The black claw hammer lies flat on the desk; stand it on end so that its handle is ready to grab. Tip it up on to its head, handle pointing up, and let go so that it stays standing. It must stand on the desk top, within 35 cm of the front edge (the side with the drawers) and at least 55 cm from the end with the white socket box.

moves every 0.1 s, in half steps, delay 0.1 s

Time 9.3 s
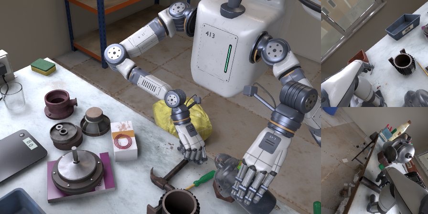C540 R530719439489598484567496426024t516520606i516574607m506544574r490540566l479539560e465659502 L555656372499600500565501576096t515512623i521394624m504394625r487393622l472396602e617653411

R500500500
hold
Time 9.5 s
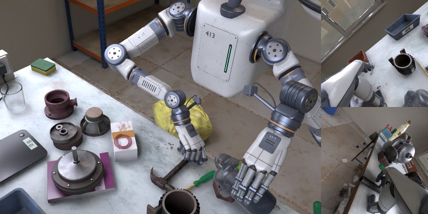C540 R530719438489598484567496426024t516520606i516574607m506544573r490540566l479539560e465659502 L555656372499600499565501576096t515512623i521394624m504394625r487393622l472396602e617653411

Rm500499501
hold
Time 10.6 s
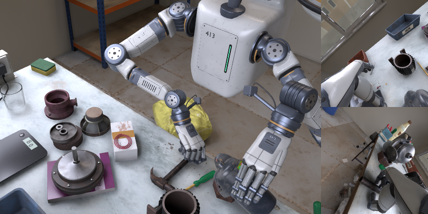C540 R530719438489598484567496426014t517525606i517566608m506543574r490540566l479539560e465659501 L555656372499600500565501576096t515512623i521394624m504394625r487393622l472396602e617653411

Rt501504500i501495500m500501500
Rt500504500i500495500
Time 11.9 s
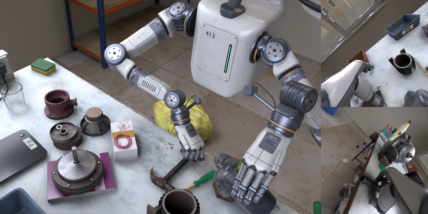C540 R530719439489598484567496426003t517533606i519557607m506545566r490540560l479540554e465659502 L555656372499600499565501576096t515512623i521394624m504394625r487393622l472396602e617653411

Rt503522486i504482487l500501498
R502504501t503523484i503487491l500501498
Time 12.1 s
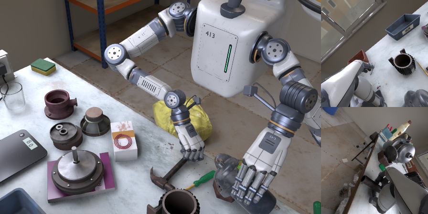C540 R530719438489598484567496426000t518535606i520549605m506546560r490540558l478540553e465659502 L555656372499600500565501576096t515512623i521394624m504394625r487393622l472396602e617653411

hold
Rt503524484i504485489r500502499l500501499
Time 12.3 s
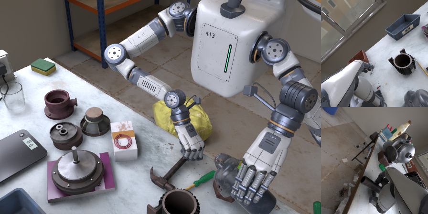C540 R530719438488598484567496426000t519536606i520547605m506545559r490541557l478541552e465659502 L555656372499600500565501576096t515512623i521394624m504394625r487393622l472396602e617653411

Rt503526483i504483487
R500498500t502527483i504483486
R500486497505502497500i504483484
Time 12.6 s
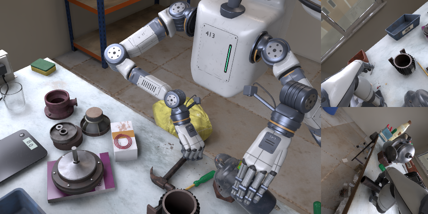C540 R530719438488598484567496426000t519537607i520546607m506546560r490543556l478542551e465659502 L555656372499600500565501576096t515512623i521394624m504394625r487393622l472396602e617653411

R500468494509504492500t500515492i501494494m500499504r499500501l501500501
R501448487513506488500t500510495i501499497m500498506r499499502l501499502
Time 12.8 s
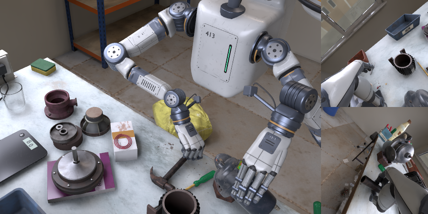C540 R530717438490599487567497426000t519538608i520547608m506546560r490543556l478542551e465657501 L555656372499600500565501576096t515512623i521394624m504394625r487393622l472396602e617654411

R500436484519508485500m500498506r500499503l501498503
R503432484521512481500t503527479i504480481
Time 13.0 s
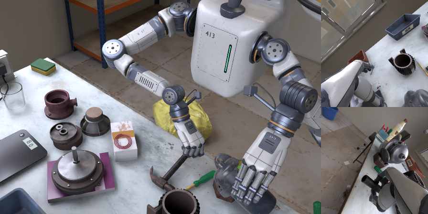C540 R530711437495600493565498424000t519538609i521549608m506545562r490542558l479541552e464653499 L555656372499600500565501576096t515512623i521394624m504394625r487393622l472396602e617653411

R506432487522514477500m501499502r500501500l500500499
R505440488518516473500t498503498i499501500r500501498
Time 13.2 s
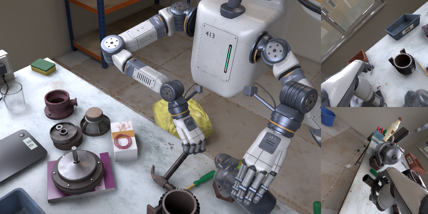C540 R531704436502600501561499421000t520539609i520548608m506545563r490542559l479540554e463648497 L555656372499600500565501576096t515512623i521394624m504394625r487393622l472396602e617653411

R502450489512518471500i499503499m500498506r500499502l500500502
R498460490506520471500m500498508r500498505l501499504
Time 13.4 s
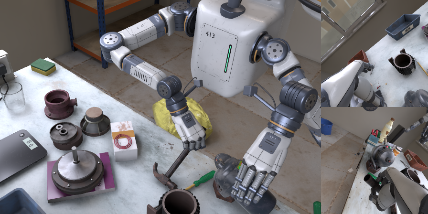C540 R532697435513599507556498417000t520538609i520549609m507546563r490542558l478541552e462645496 L555656372499600500565501576096t515512623i521394624m504394625r487393622l472396602e617653411

R497466492502520470500t503528477i506478479
R494472492501522472500i507475478m500500501r500501499l500500499
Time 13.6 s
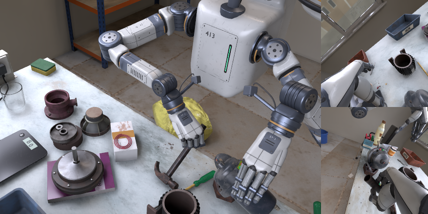C540 R532693434524597507549494413000t519537610i519552609m506544566r490540562l479540556e461645498 L555656372499600500565501576096t515512623i521394624m504394625r487393622l472396602e617653411

R491474489501522472500t498503497i500501499r500500497
R488476487501522472500m500498505r500500499l501500500
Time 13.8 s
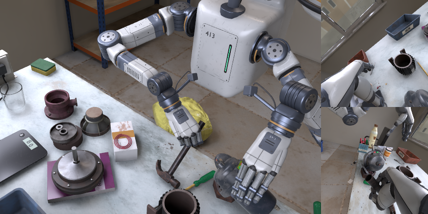C540 R532690433535593505541490409000t521541608i519548609m506546564r490541561l479540555e460646502 L555656372499600500565501576096t515512623i521394624m504394625r487393622l472396602e617653411

R482478484501524472500m500498507r500500503l501499503
R479478484501524472500t498512493i501494495m500498507r500500504
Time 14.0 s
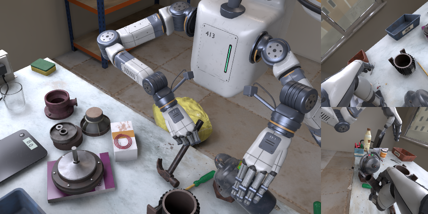C540 R531688431546589502532486406000t520538609i519551609m506545565r490541561l479540555e459648505 L555656372499600500565501576096t515512623i521394624m504394625r487393622l472396602e617653411

R475480483502524473500t501523483i504483486m500499504r499500500l500501500
R470482482502524473500t502529477i506476479m501500500r500500497l500500498
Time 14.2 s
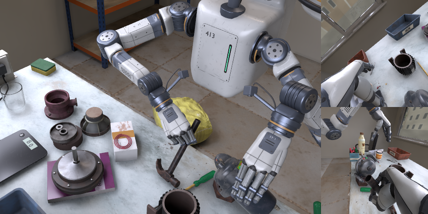C540 R529685429555584498521484404000t520538610i519551609m506544567r490541563l479539557e459649508 L555656372499600500565501576096t515512623i521394624m504394625r487393622l472396602e617653411

R467484480502524473500m500500499l500500498
R466486478504524474500t496500499i500503500m500499504r500501498l500500499
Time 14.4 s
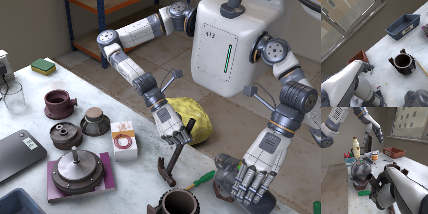C540 R526683427563577494511483402000t522542608i520548608m506546564r490541561l479540555e458651511 L555656372499600500565501576096t515512623i521394624m504394625r487393622l472396602e617653411

R465488480507524474500m500498507r500500502l500500501
R465492480510524474500i500502499m500498508r500500504l500500503
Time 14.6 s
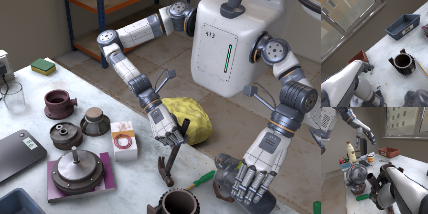C540 R522681424570571489500484401000t521541608i520549609m506546564r490541560l479540555e458652513 L555656372499600500565501576096t515512623i521394624m504394625r487393622l472396602e617653411

R465496480508524475500t497510493i501494495
R467500480508522478500t502527478i506476479m500499503r500500499l501501499
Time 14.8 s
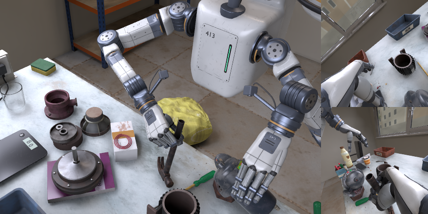C540 R519680422575564485490488401000t521538610i519552609m506544566r490541563l478539557e458653515 L555656372499600500565501576096t515512623i521394624m504394625r487393622l472396602e617653411

R473502482510520482500m500500501r500500497
R479502484509516487500t497502498i500501500
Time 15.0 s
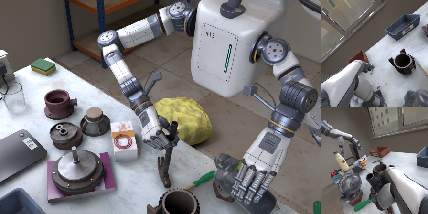C540 R515680419579559481481493402000t522542608i519548608m506544564r490541563l479540556e458654516 L555656372499600500565501576096t515512623i521394624m504394625r487393622l472396602e617653411

R484502488508514488500t495500499m500499506r499500500
R488502492506510490500m500498508r500500502l500499502
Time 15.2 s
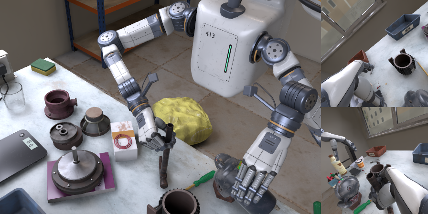C540 R513679418580555478475497403000t522541608i519549609m506545564r490541561l479540555e458654516 L555656372499600500565501576096t515512623i521394624m504394625r487393622l472396602e617653411

R491502495504508493500t497507495i501497497r500500503
R495502496t498515490i502490492m500499505r500500501l500500501
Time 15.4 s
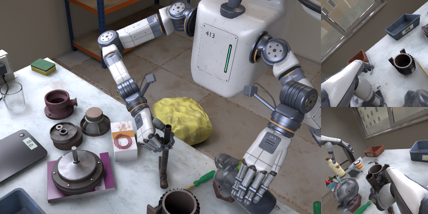C540 R512679417581553476472500404000t521539609i519551609m506544565r490541563l479540557e458654516 L555656372499600500565501576096t515512623i521394624m504394625r487393622l472396602e617653411

Rt499514490m500500504r500500498l500500499
Rt497508494i500496497
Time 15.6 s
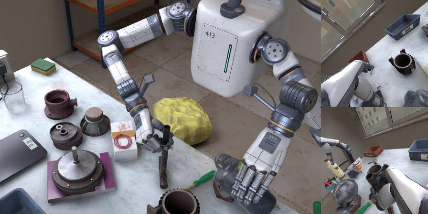C540 R511679417582552475471500404000t521540609i520550608m506544565r490541563l479540557e458654516 L555656372499600500565501576096t515512623i521394624m504394625r487393622l472396602e617653411

Rr500500499
R500500500t498510493i501494496
Rt498513491i502492494
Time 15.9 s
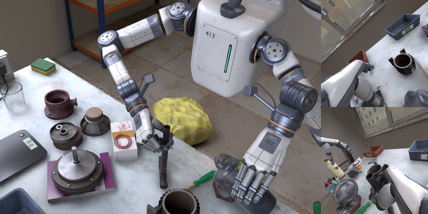C540 R512679417582552475471500404000t521539609i519550608m506544565r490541562l478539556e458654516 L555656372499600500565501576096t515512623i521394624m504394625r487393622l472396602e617653411

Rt498512492m500499504r500500499l500501499
Rt498511493i502494495
Rt498510493
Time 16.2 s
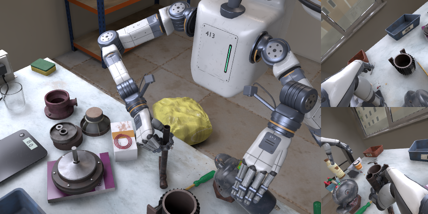C540 R511679417582552475471500404000t521540609i519550608m506544565r490541562l478540556e458654516 L555656372499600500565501576096t515512623i521394624m504394625r487393622l472396602e617653411

Rl501500500
Rt498512492i500493495
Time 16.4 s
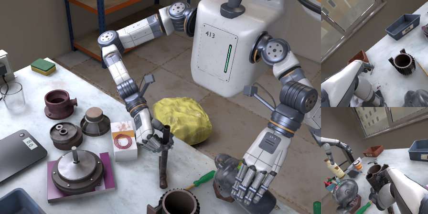C540 R511679417582552475471500404000t521539609i521550608m506544565r490541561l478540555e458654516 L555656372499600500565501576096t515512623i521394624m504394625r487393622l472396602e617653411

Rt498512491i500492494
Ri500493494
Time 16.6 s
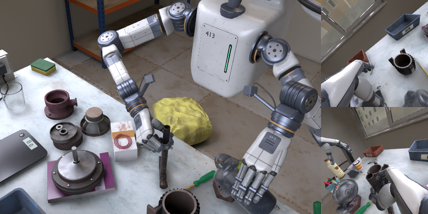C540 R511679417582552475471500404000t521540609i521550608m506544565r490541561l479540555e458654516 L555656372499600500565501576096t515512623i521394624m504394625r487393622l472396602e617653411

Rt498508495i501496498
R500502500t497494507i498511511m500500506r500500502l500500502
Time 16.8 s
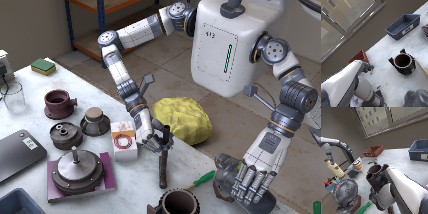C540 R511679416582552475471500404000t521540609i520550608m506544565r490541561l479540555e458654516 L555656372499600500565501576096t515512623i521394624m504394625r487393622l472396602e617653411

Rt496473514i496532517r500499503l500498503
R502504501t495467513i496537514m500501505r500499503l500499504
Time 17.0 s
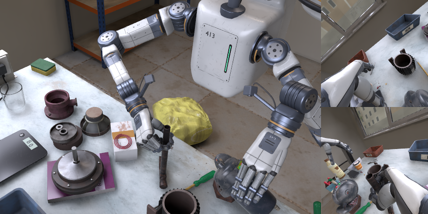C540 R511679416582552475471500404000t521538611i520552611m506544566r490541561l479540556e458654516 L555656372499600500565501576096t515512623i521394624m504394625r487393622l472396602e617653411

Rt498470507i498527505m500499504r500500502
Rt499485502i499512501m500499505r500500502
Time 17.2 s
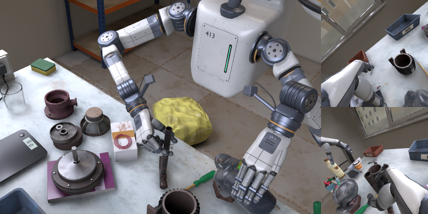C540 R512680417582552475471500404030t517517622i516579625m506544570r490540564l479539558e458654516 L555656372499600500565501576096t515512623i521394624m504394625r487393622l472396602e617653411

Rt498494500m500500503
R497500500r500500501
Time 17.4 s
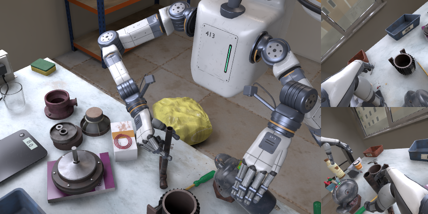C540 R512680417582552475471500404049t516503624i516590625m506543573r490540565l479539560e458654516 L555656372499600500565501576096t515512623i521394624m504394625r487393622l472396602e617653411

Rt499501500
R497498500i500499500
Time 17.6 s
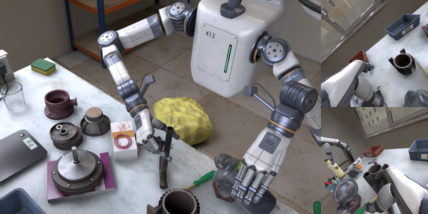C540 R511680417582552475471500404051t515502624i515591626m506544574r490540566l479539560e458654516 L555656372499600500565501576096t515512623i521394624m504394625r487393622l472396602e617653411

R496498502
hold
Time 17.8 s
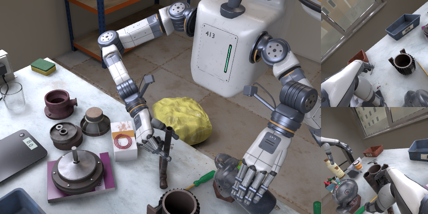C540 R511680417582552475471500404050t515503624i515591626m506544574r490540566l479539560e458654516 L555656372499600500565501576096t515512623i521394624m504394625r487393622l472396602e617653411

R492498503
R483494504
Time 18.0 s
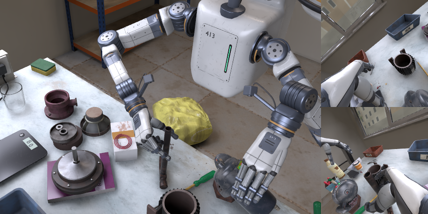C540 R511679417582552475471500404050t515503624i515591626m506544574r490540566l479539560e458654517 L555656372499600500565501576096t515512623i521394624m504394625r487393622l472396602e617653411

R471488509
R460480513
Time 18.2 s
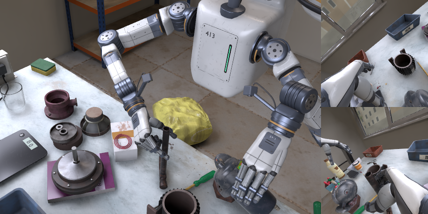C540 R509679417582552475471500404049t515503624i515591626m506544574r490540566l479539560e458654517 L555656372499600500565501576096t515512623i521394624m504394625r487393622l472396602e617653411

R449470516
R439460521
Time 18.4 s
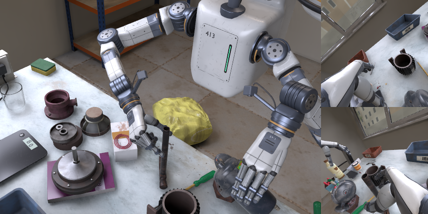C540 R505677419581552475471500404049t515503624i515591626m506544574r490540566l479539560e457653520 L555656372499600500565501576096t515512623i521394624m504394625r487393622l472396602e617653411

R435452529
R436446531
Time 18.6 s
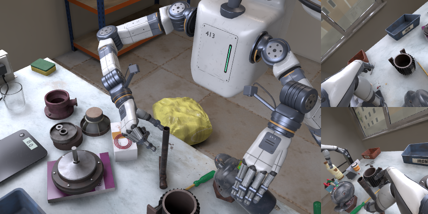C540 R498673421581552475471500404049t515503624i515591626m506544574r490540566l479539560e456652523 L555656372499600500565501576096t515512623i521394624m504394625r487393622l472396602e617653411

R444446531
R457452529
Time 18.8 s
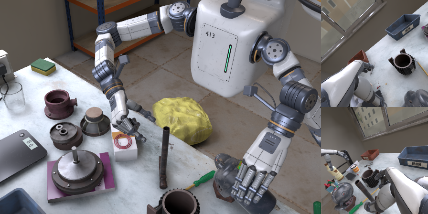C540 R491667424581552475471500404049t515503624i515590626m506544574r490540566l479539560e455649527 L555656372499600500565501576096t515512623i521394624m504394625r487393622l472396602e617653411

R469462523
R479472519
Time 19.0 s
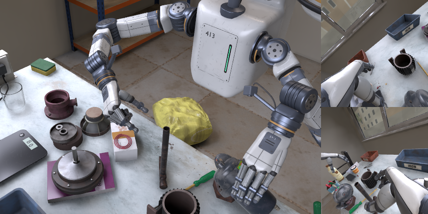C540 R486661428581552475471500404049t515503624i515590626m506544574r490540566l479539560e455647530 L555656372499600500565501576096t515512623i521394624m504394625r487393622l472396602e617653411

R487480512
hold
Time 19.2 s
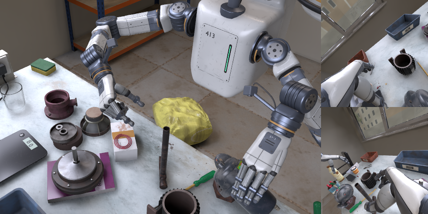C540 R484658430581552475471500404049t515503624i515590626m506544574r490540566l479539560e455646531 L555656372499600500565501576096t515512623i521394624m504394625r487393622l472396602e617653411

hold
hold
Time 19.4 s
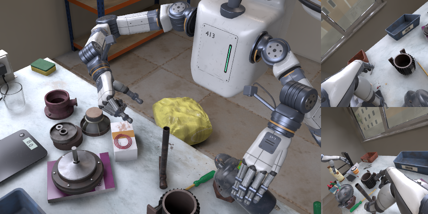C540 R483657431581552475471500404049t515503624i515590626m506544574r490540566l479539560e454645532 L555656372499600500565501576096t515512623i521394624m504394625r487393622l472396602e617653411

hold
hold
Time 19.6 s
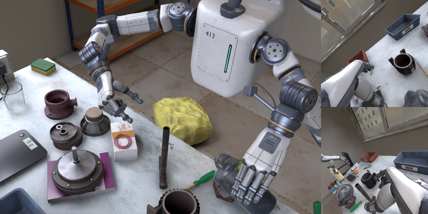C540 R483657431581552475471500404049t515503624i515590626m506544574r490540566l479539560e454645532 L555656372499600500565501576096t515512623i521394624m504394625r487393622l472396602e617653411

hold
hold
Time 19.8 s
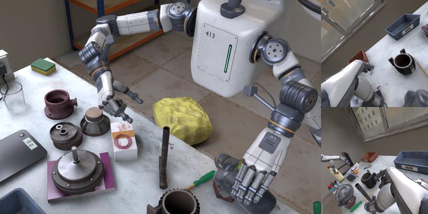C540 R483657430582552475471500404049t515503624i515590626m506544574r490540566l479539560e454645532 L555656372499600500565501576096t515512623i521394624m504394625r487393622l472396602e617653411

hold
hold
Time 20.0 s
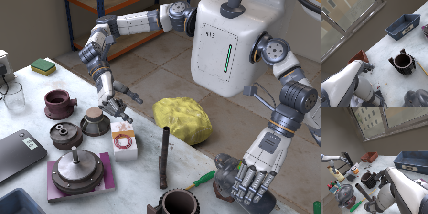C540 R483657430582552475471500404049t515503624i515590626m506544574r490540566l479539560e454645532 L555656372499600500565501576096t515512623i521394624m504394625r487393622l472396602e617653411

hold
hold
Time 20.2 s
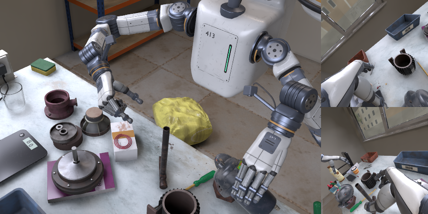C540 R483657430582552475471500404049t515503624i515590626m506544574r490540566l479539560e454645532 L555656372499600500565501576096t515512623i521394624m504394625r487393622l472396602e617653411

done
